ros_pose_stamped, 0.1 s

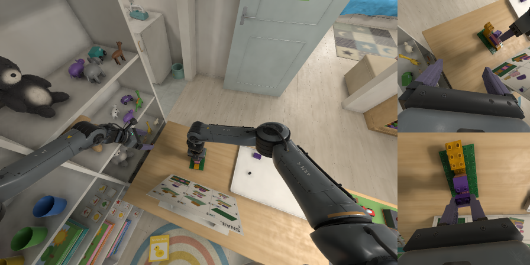R 487 -76 104, 0 -1 -100, -42 -91 1, 31. L 613 173 235, 13 -54 -83, -96 -29 4, 94. Base. Camera 224 -17 890, 48 -13 -87, -26 -97 0
right_pose: {position: {x: 0.4870, y: -0.0761, z: 0.1037}, orientation: {x: 0.976, y: -0.216, z: -0.002, w: 0.003}}
right_gripper: {position: 0.0308}
left_pose: {position: {x: 0.6127, y: 0.1727, z: 0.2346}, orientation: {x: 0.771, y: -0.565, z: 0.225, w: 0.188}}
left_gripper: {position: 0.0940}
base: {forward: 0.0000, left: 0.0000, turn_left: 0.000}

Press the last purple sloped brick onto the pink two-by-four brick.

right_pose: {position: {x: 0.4869, y: -0.0761, z: 0.0952}, orientation: {x: 0.976, y: -0.216, z: -0.001, w: 0.003}}
right_gripper: {position: 0.0000}
left_pose: {position: {x: 0.6126, y: 0.1727, z: 0.2346}, orientation: {x: 0.771, y: -0.565, z: 0.225, w: 0.188}}
